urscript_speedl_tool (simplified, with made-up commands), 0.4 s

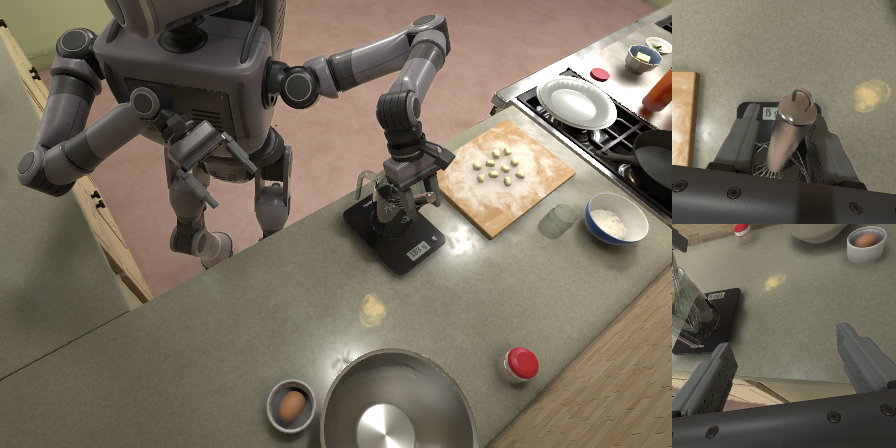R -156 635 485, 70 51 -49, -63 13 -76, 94. L 226 634 454, 40 85 -34, -84 19 -51, 44. Camera 838, 7 84 53, 100 -8 0

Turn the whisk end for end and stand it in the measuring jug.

right: speedl(in_tool([0.000, 0.000, 0.000, 0.00, 0.00, 0.00]), a=5)
right: rq_move(0)
left: speedl(in_tool([0.000, 0.000, 0.000, 0.00, 0.00, 0.00]), a=5)
left: rq_move(82)
